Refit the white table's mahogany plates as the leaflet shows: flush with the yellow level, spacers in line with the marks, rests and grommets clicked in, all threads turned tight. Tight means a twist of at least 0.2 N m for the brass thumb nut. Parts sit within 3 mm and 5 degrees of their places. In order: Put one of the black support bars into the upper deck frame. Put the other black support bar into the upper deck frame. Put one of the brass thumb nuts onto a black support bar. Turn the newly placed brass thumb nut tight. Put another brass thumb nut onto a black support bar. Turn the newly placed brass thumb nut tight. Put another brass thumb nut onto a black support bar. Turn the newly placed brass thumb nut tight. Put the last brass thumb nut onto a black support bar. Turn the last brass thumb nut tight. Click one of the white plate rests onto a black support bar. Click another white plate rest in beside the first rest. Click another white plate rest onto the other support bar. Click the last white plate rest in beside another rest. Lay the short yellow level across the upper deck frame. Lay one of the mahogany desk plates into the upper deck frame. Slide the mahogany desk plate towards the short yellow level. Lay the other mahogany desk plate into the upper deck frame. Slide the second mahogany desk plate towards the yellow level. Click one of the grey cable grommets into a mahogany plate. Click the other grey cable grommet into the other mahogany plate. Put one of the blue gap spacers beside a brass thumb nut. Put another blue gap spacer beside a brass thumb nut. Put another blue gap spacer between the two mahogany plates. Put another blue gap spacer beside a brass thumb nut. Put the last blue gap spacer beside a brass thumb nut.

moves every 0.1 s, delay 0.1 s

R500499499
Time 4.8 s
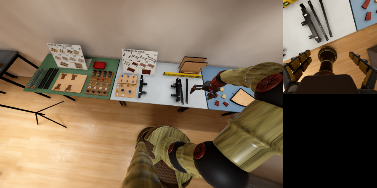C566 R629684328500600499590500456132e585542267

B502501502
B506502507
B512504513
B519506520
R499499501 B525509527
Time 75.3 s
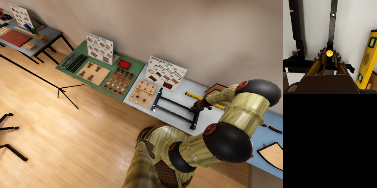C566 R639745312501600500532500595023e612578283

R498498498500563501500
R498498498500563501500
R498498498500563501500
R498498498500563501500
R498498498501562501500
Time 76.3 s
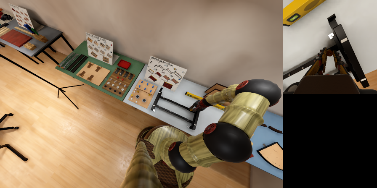C566 R639746312501600500551500414023e612578284

R499498499501563500500
R499498499501562500500
R499498499500562500500
R499498499500563501500
R500498498501563500500
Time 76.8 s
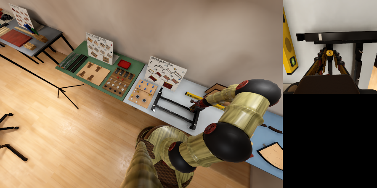C566 R639745312500600500447500415024e612578284

R500498497501563500500
R500498497500559500500
R499498499500539500500
hold
R500499498500504500500
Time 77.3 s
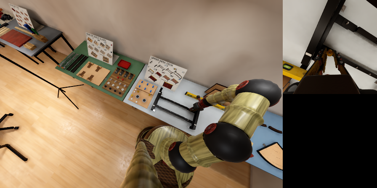C566 R639745312500600500400500495023e612578284

hold
hold
R499498498500514500500
R499498498500527500500
R499499497499522500500
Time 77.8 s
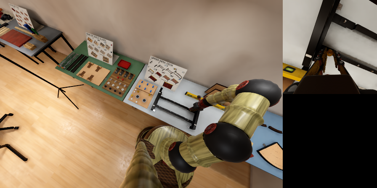C566 R639745312500600501400500504023e612578284

R499499497499510500500
Re497506496
hold
hold
hold
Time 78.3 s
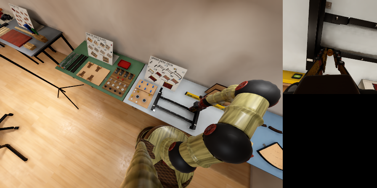C566 R640745312500600500403500523023e612579283

R499499497500502500510
R499499497500501500509
hold
hold
hold
hold
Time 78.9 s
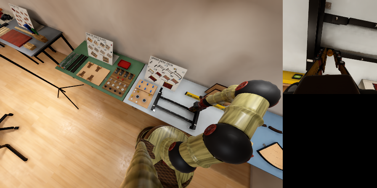C566 R639746312500600500403500523028e612579283

hold
hold
R499498500
hold
hold
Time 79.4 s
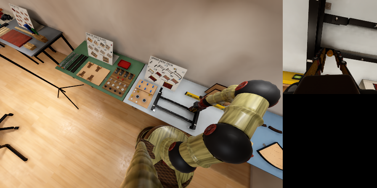C566 R639746312500600500403500524033e611579283

R499489499e496497497
R498480499500498500500e493489495
R493472501500491500500e487482494
R484470504500482500505
R467477509500472500500
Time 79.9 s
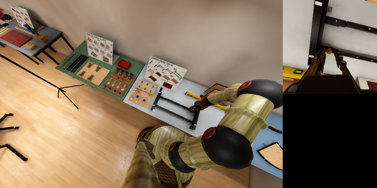C566 R638738312501600501401500516033e608574281

R451486513499466500500
R439494517499461500500
R436497518499459501500
R434498518500459501500
R435498518500460501500
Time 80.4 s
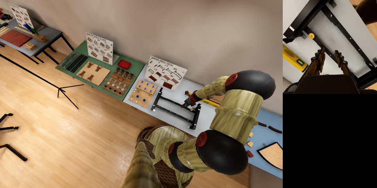C566 R612732320501600499411501454038e593566285

R434499517500459501500
R435499518500459501500
R435499518500459501500
R435499518500460502500
R435499517500460502500
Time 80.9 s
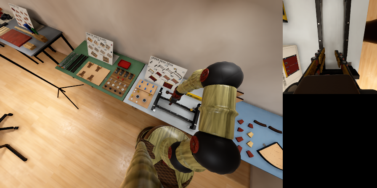C566 R579732329502600499464500407038e572565292

R435499518501461502500
R435499518501461502500
R435499517500461501500
R435498518500461501500
R435498518500462501500
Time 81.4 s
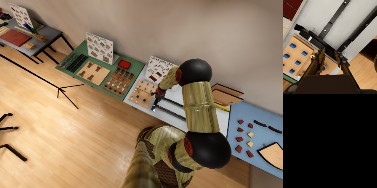C566 R547732339502600500532499405038e551566296

R435499518500463502500
R435499518500463502500
R435499517500463501500
R435498518500462501500
R435499518500462501500
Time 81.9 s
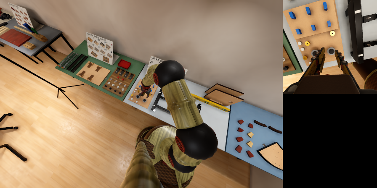C566 R514732348502600500584499445038e532571298

R435500518500462502500
R439503517500463502500
R445508515500465501500
R461516511501471501500
R476523506501477501500
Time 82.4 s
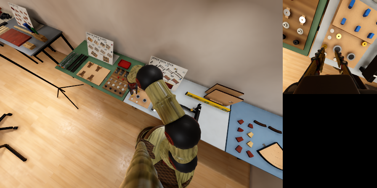C566 R484735356501600499600499507038e515579301

R491523503501485502500
R498518500500491501500
R501509499501496501500
hold
hold
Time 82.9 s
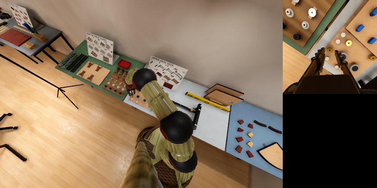C566 R480744357500600500596500526038e510589304

R500498499500500500500
hold
hold
R501498499
hold
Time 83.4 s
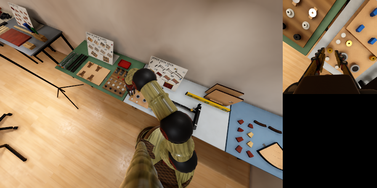C566 R480744358500600500596500527038e510589304

R502497498
R502497498
R502498498
hold
hold
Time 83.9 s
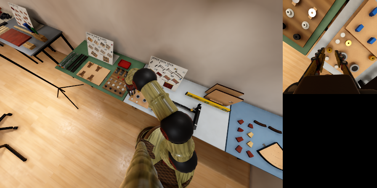C566 R480744358500600500596500526038e511588304

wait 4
R500504499
R499511499
R499516498
R499516499
R500514498
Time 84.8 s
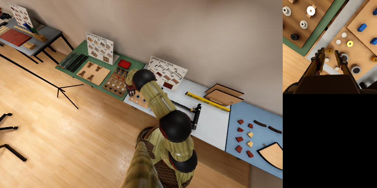C566 R480748358500600500596500526038e510592305

R501511498
R501505498
hold
hold
R501498499500500500462
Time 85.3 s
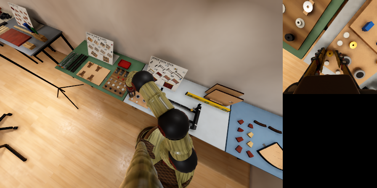C566 R480754357500600500596500526038e509596307

hold
R500499499
hold
hold
hold
hold
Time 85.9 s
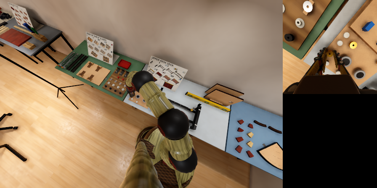C566 R480754357500600500596500526024e509596307

hold
hold
hold
hold
hold
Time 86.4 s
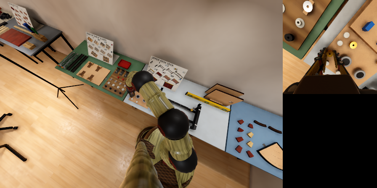C566 R480754357500600500596500526023e509596307

R501489499500499500500
R501478499500497500500
R500465499500490500500
R503458496500483500500
R517457490500476500500
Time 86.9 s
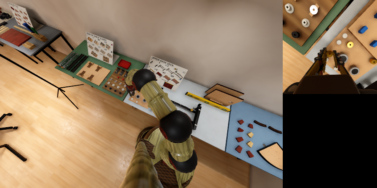C566 R480747357500600500595500532023e510591304

R535462482500472500500
R550474475500472500500
R558485471499475499500
R561495469499478498500
R560498469500479499500
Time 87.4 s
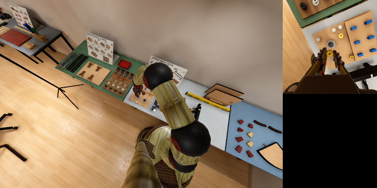C566 R501731348499600500568500573023e522573298

R560499469500480499500
R561499469500480499500
R561499469499480498500
R561499468499480498500
R561499469500481499500
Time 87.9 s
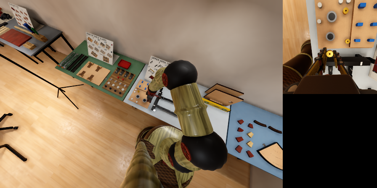C566 R531731333499600500538500592023e539565294

R561499468500482499500
R561499469500483499500
R561499469500484498500
R561499469500485498500
R561499469500486498500
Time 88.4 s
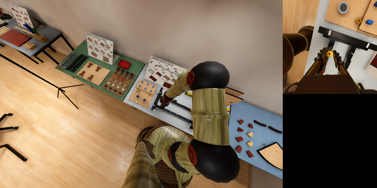C566 R558731319499600500511500599023e558561289

R562499468499487499500e542499486
R562499469499488499500e543501484
R562499468499488499500e543501482
R562498469500488498500
R562499469500488498500
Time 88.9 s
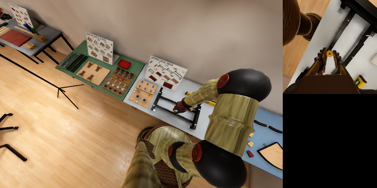C566 R591731303498600500485499599023e580560281

R561499469499488498500
R560501470499487499500
R557503472499487499500
R546508477499487498500
R533513482499487498500
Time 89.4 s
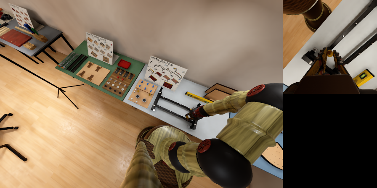C566 R620732289499600501463499593023e600561270

R517516490499490499500
R506515497500494499500
R500509500500497499500
R499503500
hold
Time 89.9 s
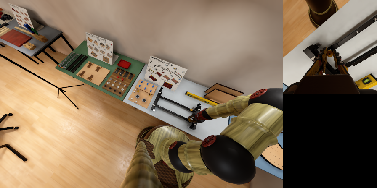C566 R627739285500600500451500587023e608568269

hold
hold
R499499500
R498499500
R498499500
hold
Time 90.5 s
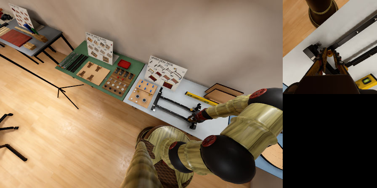C566 R627739286500600500451500587023e608568270

hold
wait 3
R498505500
R498511501
R498514500
R499511500
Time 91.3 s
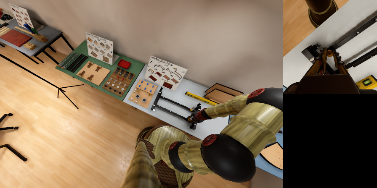C566 R626742286500600500452500587023e609570271

R499507499
hold
hold
R500500499500523500500
R500500499500547500500
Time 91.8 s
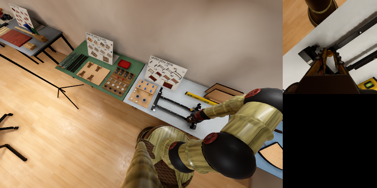C566 R626745286500600500452500587023e611573273

R499500499501559500500
R499500499501560500500
R499500499500560500500
R499500499500560500500
R499500499500560501500
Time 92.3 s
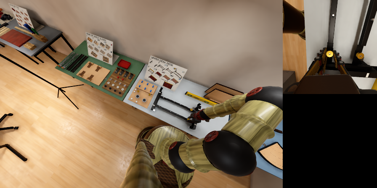C566 R626745286500600500541500591023e613572274

R499500499500560501500
R499500499500560500500
R499500499500560500500
R498500499500560500500
R498500499501560500500
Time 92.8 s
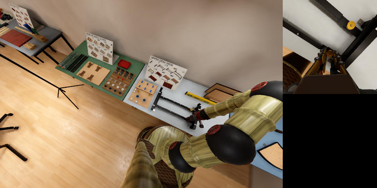C566 R626745286500600500600500509023e617571278

R498500499501560500500e500503500
R498500500501560500500e501502502
R498500500501560501500e503502504
R498500500501560501500e502502502
R499500500501560500500e501502501
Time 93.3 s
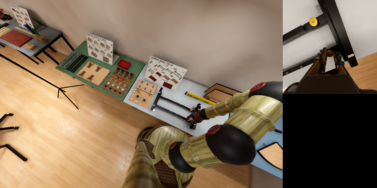C566 R626746286500600500557500418023e617572279

R499500500501559500500e502502502
R499499500501559500500e502502502
R499499500501560500500e501502502
R499499500501560500500e501502502
R499499500501559500500e501502502
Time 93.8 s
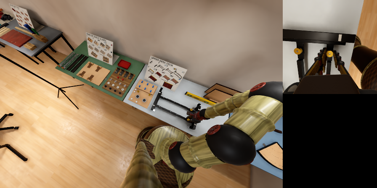C566 R626746286500600500456500410023e617573278

R499499500501559500500e501502502
R499499500501559500500e501502502
R499499500501559500500
R500499500501559500510
R500499500501559500500
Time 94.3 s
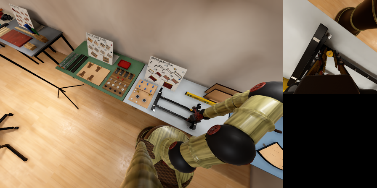C566 R626746286500600500400500493023e617573278

R500499500501555500500
R499499499500535500500
R498499498500514500500
hold
hold
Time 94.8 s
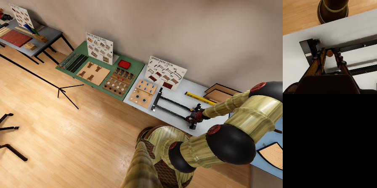C566 R626746286500600500422500563033e617573278

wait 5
R498499499
hold
hold
hold
R499498498500475500500
R499498498500450499500
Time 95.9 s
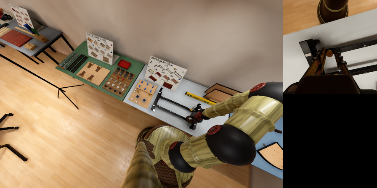C566 R626746286500600500422500562033e617573278

R499498498500437499500
R499498498500437499500
R499499499500437500500
R499499500499437500500
R499499499499437500500
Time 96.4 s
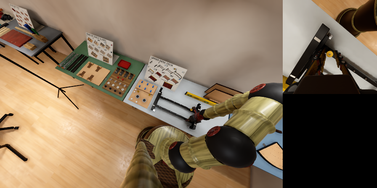C566 R626746286500600501406500467033e617573277

R499499499500438499500
R498499498500438500500
R498499499500438500500
R499499499500437500500
R499500499500437499500
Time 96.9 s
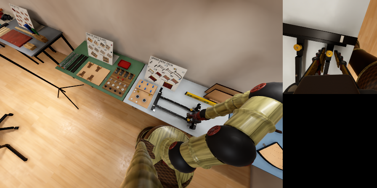C566 R626746286500600500489500401033e617572278

R499499499500437499500
R499498500500438499500
R498498499499438500500
R498499499500437499500
R499500499500437499500
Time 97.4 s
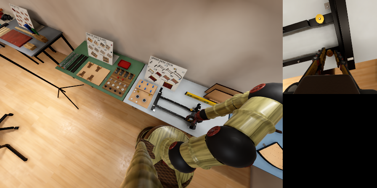C566 R626746286500600500584500446033e617572278

R499499499500440499500
R498499499500450500500
R499499499500461500500
R499499499500468500500
R499499499500467500500
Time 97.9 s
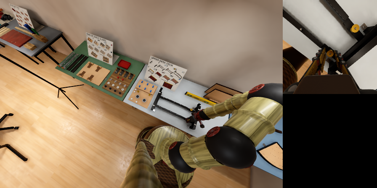C566 R626746286500600500594500533033e616573277

R498499499500457500500
R499498499500445500500
R500498500500439500500
R499498499500437499467
R499499499500437499500
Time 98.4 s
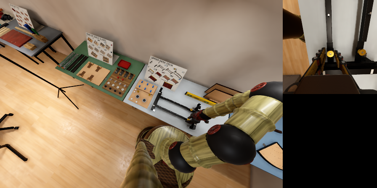C566 R626746285500600500533500594033e618573278

R499498499500442499500
R499499500500463500500
R499498500500485500500
R499499499
hold
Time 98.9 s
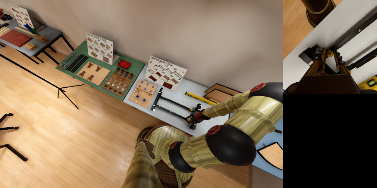C566 R626746286500600500457500590025e617573278

hold
hold
R499499498500525500500
R499499498500550500500
R499499498500563500500
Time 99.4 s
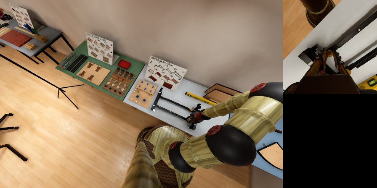C566 R626746286500600501466500594023e617573277

R499499498500563501500
R498499498500555501500
R498499498500545500500
R498499497500539500500
R498499498500540500500
